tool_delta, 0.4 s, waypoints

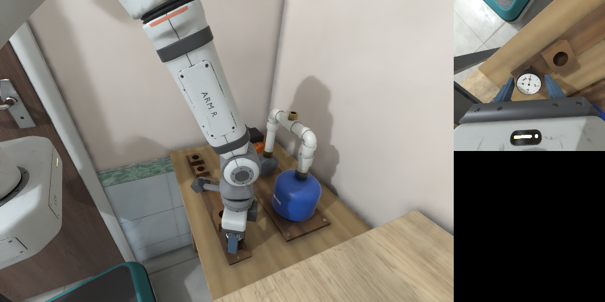R 26 458 298, 0 100 -1, 17 1 99, 64. Base. Camera 514, 1 57 82, 100 -1 0

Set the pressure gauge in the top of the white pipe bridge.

R500500500500500500480 B500500500
